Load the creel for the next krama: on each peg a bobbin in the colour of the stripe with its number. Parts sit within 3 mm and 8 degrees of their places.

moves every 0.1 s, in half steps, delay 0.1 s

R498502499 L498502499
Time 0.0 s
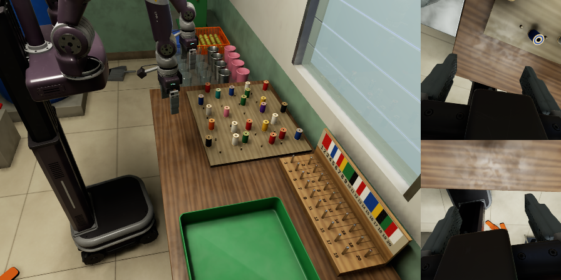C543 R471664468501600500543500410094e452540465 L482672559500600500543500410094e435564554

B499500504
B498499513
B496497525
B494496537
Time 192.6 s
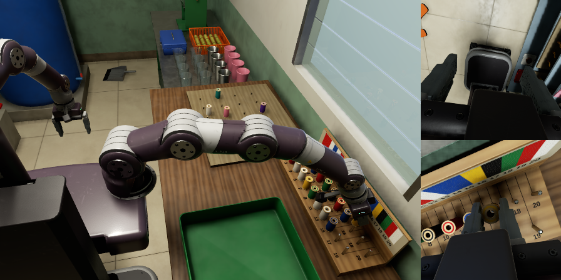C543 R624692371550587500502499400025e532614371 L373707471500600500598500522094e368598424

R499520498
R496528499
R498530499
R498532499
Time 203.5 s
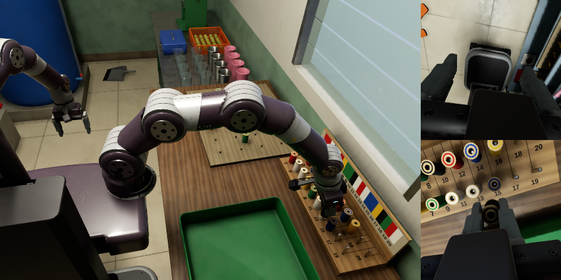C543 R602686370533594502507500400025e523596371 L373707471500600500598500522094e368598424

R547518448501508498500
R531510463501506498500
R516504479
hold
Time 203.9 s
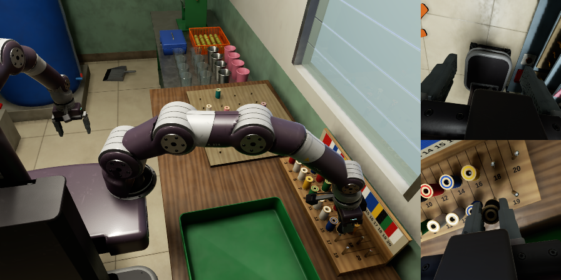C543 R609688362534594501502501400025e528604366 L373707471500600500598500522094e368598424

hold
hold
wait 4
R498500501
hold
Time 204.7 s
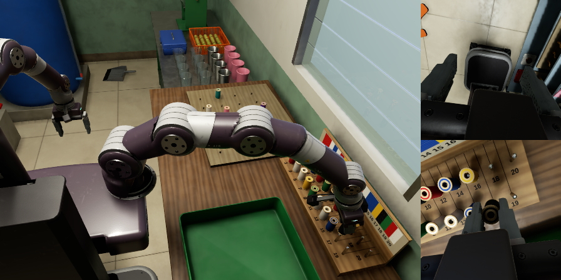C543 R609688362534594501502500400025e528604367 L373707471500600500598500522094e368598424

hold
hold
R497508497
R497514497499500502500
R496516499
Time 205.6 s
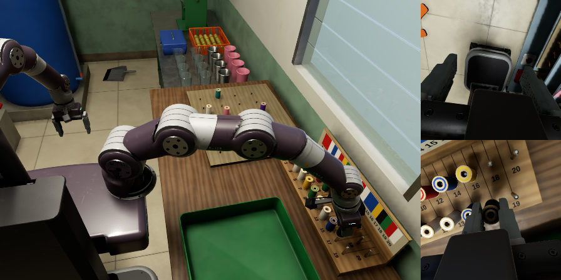C543 R609693362533594501502500400025e529607367 L373707471500600500598500522094e368598424

R498532499
R498532499
R498530499
R498522499
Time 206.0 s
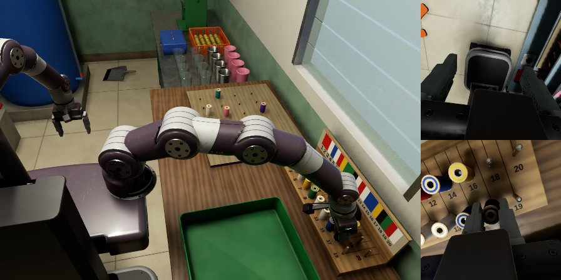C543 R609700362533594501502500400025e530612366 L373707471500600500598500522094e368598424

R498514499
R498506499
hold
hold
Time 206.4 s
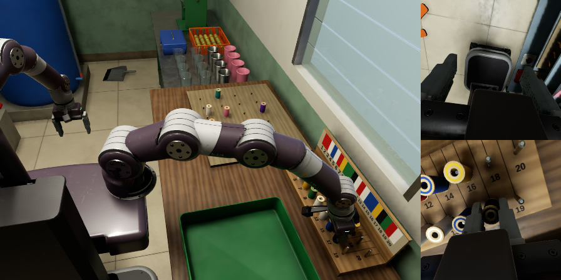C543 R609702362533594501502500400025e530613366 L373707471500600500598500522094e368598424

R498500499500500500505
hold
hold
hold
R498494499
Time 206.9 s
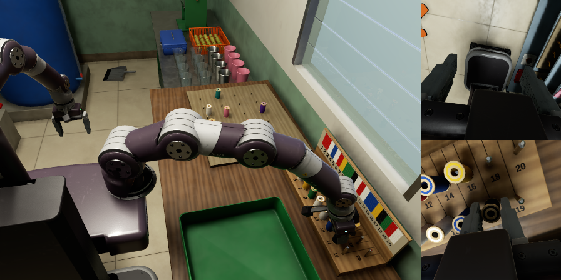C543 R609702362533594501502500400030e530613366 L373707471500600500598500522094e368598424

R498484499
R498472499
R499458498
R492454508500498500500
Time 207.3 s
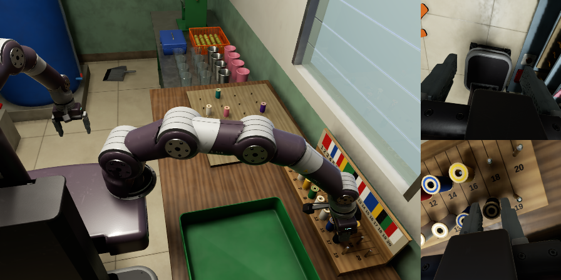C543 R609696362533594501502500400030e529609367 L373707471500600500598500522094e368598424

R485458525500496500500
R472470551500492500505
R457484576498486499500
R449494590499484498500
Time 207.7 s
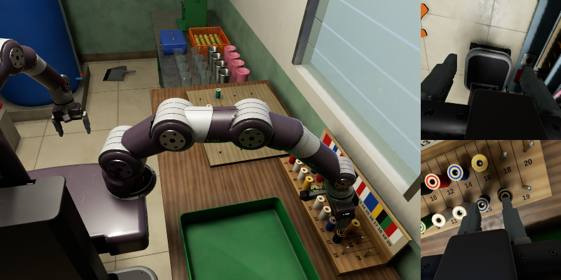C543 R603689372534594502508499400035e525599372 L373707471500600500598500522094e368598424

R445500597499482498500
R445500597499482496500
R445500599501482496500
R445500599501480496500
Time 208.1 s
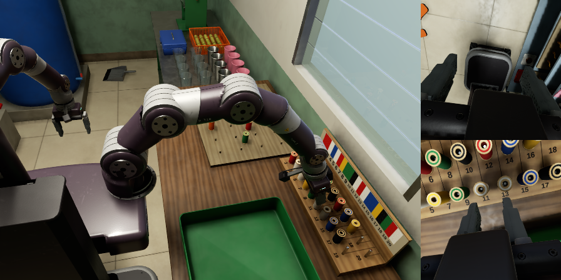C543 R592689393536593506521498402035e518591382 L373707471500600500598500522094e368598424

R445502597502480494500
R445502599503478495500
R445500599503478495500
R447500600503478495500
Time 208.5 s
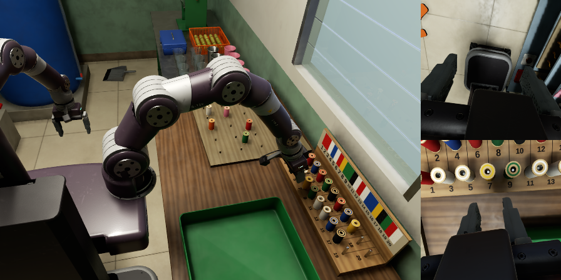C543 R580689415539591512536497407035e512587392 L373707471500600500598500522094e368598424

R447502600505478495500
R444502601505478495500
R444500601505478495500
R444500601505476495500
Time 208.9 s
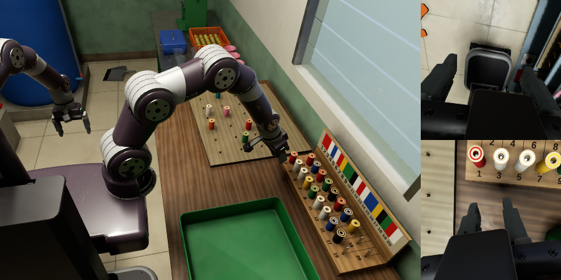C543 R567689439540589523552498415035e506586401 L373707471500600500598500522094e368598424

R444504601505476497500
R444510601505476497500
R444518601505478497500
R445524597504478499500
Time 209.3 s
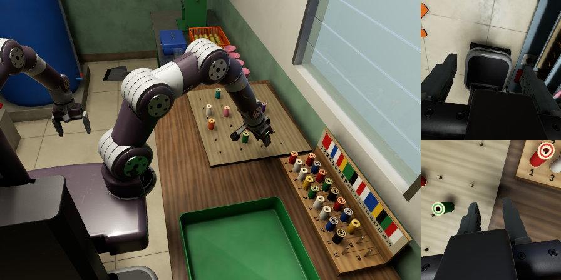C543 R557691457538587531564499423035e501588411 L373707471500600500598500522094e368598424

R449526592504478499500
R457520578502482499500
R468512558502488499500
R480504536502492501500
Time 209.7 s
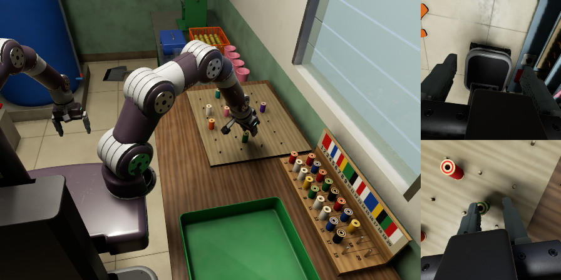C543 R549695474534587536573500432035e498593419 L373707471500600500598500522094e368598424

hold
hold
R498500499
hold
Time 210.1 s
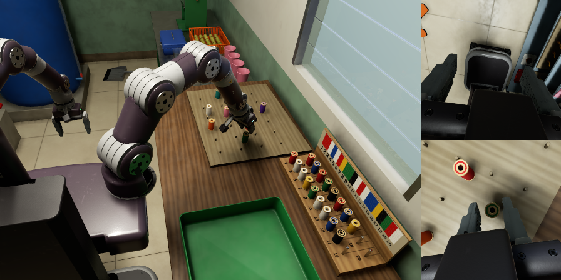C543 R548695476533587537575500433035e498594420 L373707471500600500598500522094e368598424

R498500499
R498506499
R498518499
R498530499
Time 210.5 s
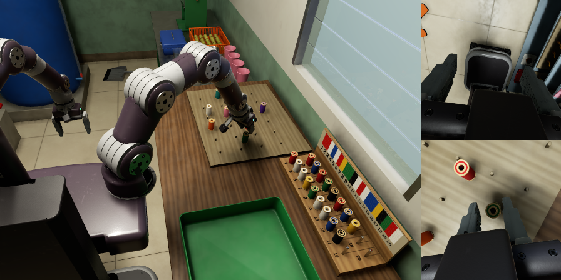C543 R547698476533587537575500433035e498595420 L373707471500600500598500522094e368598424

R498536499
R499536498
R499530498
R501520498
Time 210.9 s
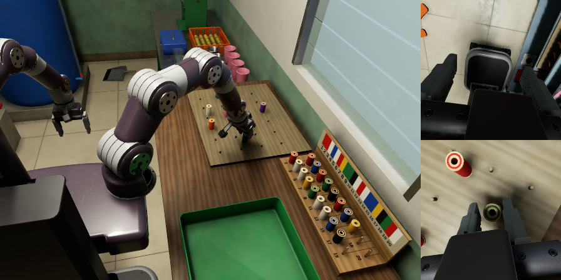C543 R548705476533587537575500433035e499600422 L373707471500600500598500522094e368598424

R499510498e506502508 Le501500498
R499504498
hold
hold
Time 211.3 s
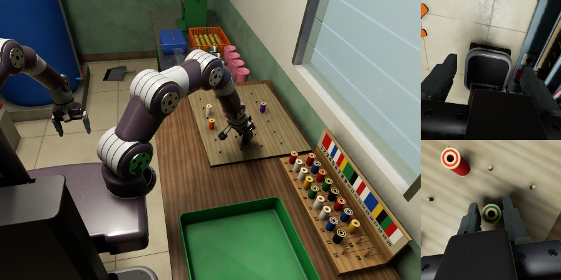C543 R548706476533587537574500433035e500601423 L373707471500600500598500522094e368598424

R499500498
R499500498500500500487
hold
hold
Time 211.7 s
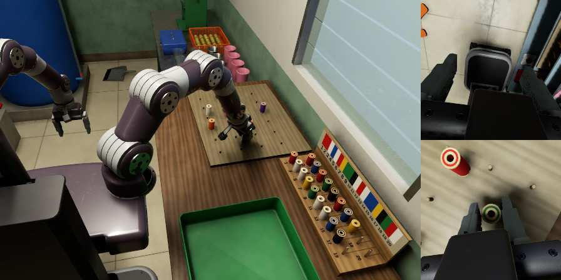C543 R547706476533587537575500433025e500601423 L373707471500600500598500522094e368598424

hold
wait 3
R499490498
R499478498
R501462498
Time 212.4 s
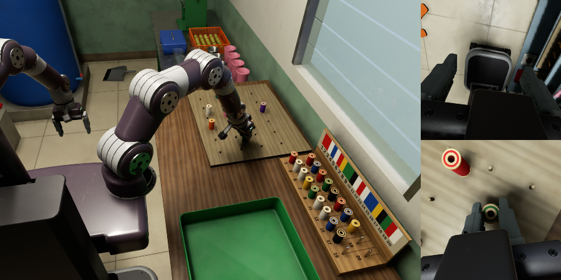C543 R548703476533587537574500433025e499599422 L373707471500600500598500522094e368598424

R499452498e486470484 Le500498500
R504440493500502500500e481464476
R511434480500504500500
R525442459500510500500
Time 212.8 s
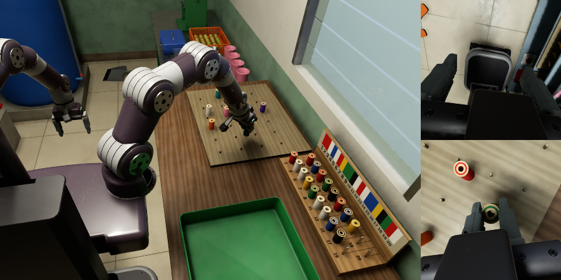C543 R549689473534587537573500432025e496591418 L373707471500600500598500522094e368598424

R541458440500516500500
R551478423500520500500
R558494412498520499500
R562500407499522498500
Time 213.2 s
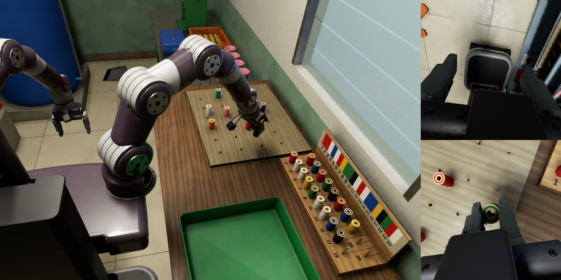C543 R561685457539587531563500422025e499586410 L373707471500600500598500522094e368598424

R562502407499522498500
R559502408498522499500
R562502407498522499500
R562502405498522499500
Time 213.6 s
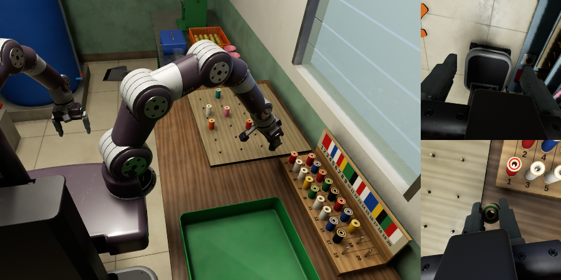C543 R572685440543587525551499414025e505586401 L373707471500600500598500522094e368598424

R560500406498520499500
R560500406499520498500
R561500409499520498500
R561502409498520499500
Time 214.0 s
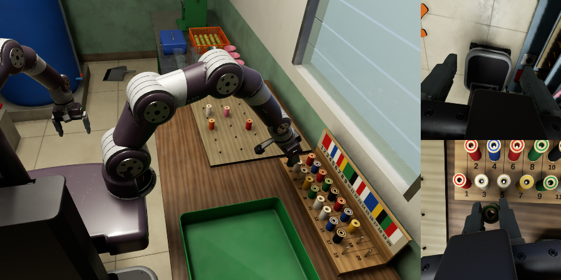C543 R587685418547587517536498407025e511588393 L373707471500600500598500522094e368598424

R559502408498520499500
R559500408499520498500
R559500408499518498500
R559500408498518499500
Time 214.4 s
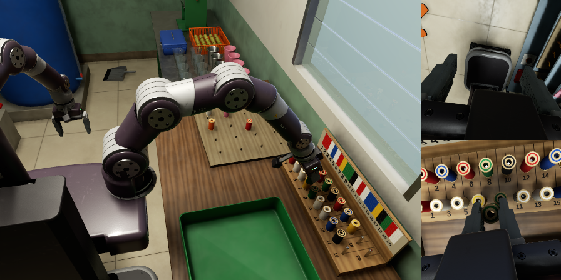C543 R598685401549587510524498403025e517592385 L373707471500600500598500522094e368598424

R559502410498518499500
R559502408501516498500
R559502410501514498500
R559500410502514499500
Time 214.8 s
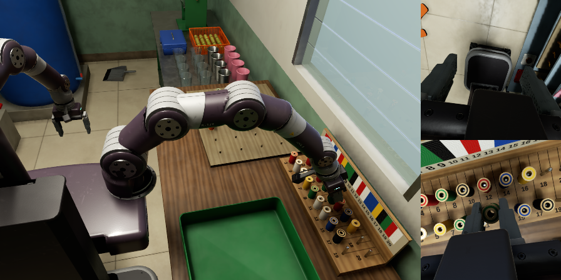C543 R611685382549587504513498401025e524599376 L373707471500600500598500522094e368598424

R558502412502514499500
R554510419502512499500
R547518430501510498500
R535516445501508498500
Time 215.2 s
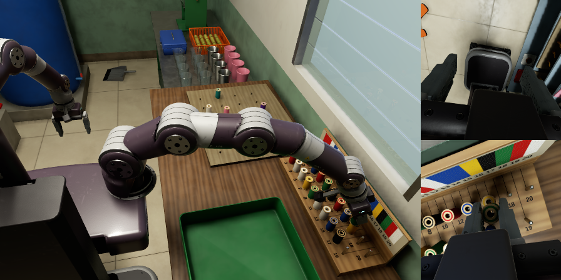C543 R624687364549587501503500400025e530611368 L373707471500600500598500522094e368598424

R524510463
R511504482501502498500
hold
hold
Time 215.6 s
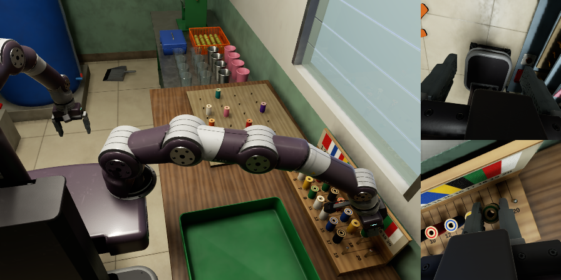C543 R626688360550587501502500400025e532617366 L373707471500600500598500522094e368598424

R498500499
hold
R500506500
R500510500
R500510500
